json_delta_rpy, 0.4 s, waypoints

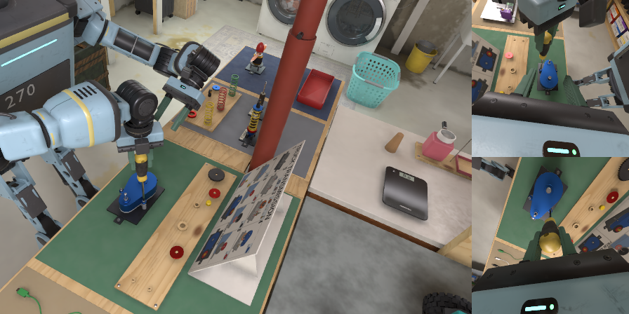R 473 -44 217, 1 -2 -100, 70 71 -1, 32. L 467 89 269, -13 -78 -61, -99 16 0, 55. Base. Camera 841 -521 884, -17 68 -71, 91 39 16

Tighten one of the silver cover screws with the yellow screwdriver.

{"right": {"position": {"x": -0.9, "y": -0.8, "z": -3.1}, "rotation": {"roll": 1.0, "pitch": -0.2, "yaw": -51.3}, "grip": 0.00}, "left": {"position": {"x": 0.8, "y": -0.1, "z": 0.3}, "rotation": {"roll": 0.0, "pitch": 0.0, "yaw": -0.1}}, "base": {"forward": 0.2, "left": -0.2, "turn_left": 0.0}}
